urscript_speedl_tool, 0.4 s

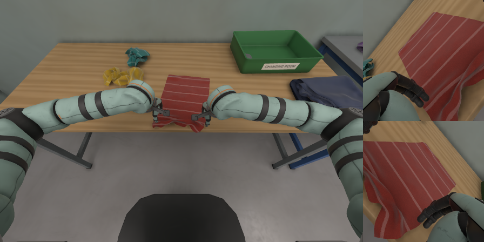R 99 464 310, 1 99 -13, -4 13 99, 36, tips 13 15 104, 18 63 106, 3 64 105. L -97 464 330, -2 99 -13, -12 -13 -98, 36, tips 13 -15 104, 17 -64 105, 3 -64 105. Base. Head 0 48. Camera 534, 0 84 55, 100 0 0

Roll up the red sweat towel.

speedl(in_tool([0.008, 0.079, 0.028, 0.03, 0.01, 0.00]), a=5) # right
rq_move(141) # right
set_thumb([0.000, 0.000, 0.000]) # right
set_index([0.000, 0.000, 0.000]) # right
set_middle([0.000, 0.000, 0.000]) # right
speedl(in_tool([0.001, -0.098, 0.028, -0.04, 0.01, -0.05]), a=5) # left
rq_move(140) # left
set_thumb([0.000, 0.000, 0.000]) # left
set_index([0.000, 0.000, 0.000]) # left
set_middle([0.000, 0.000, 0.000]) # left
set_base([0.000, 0.000, 0.000])
set_head([0.00, 0.00])
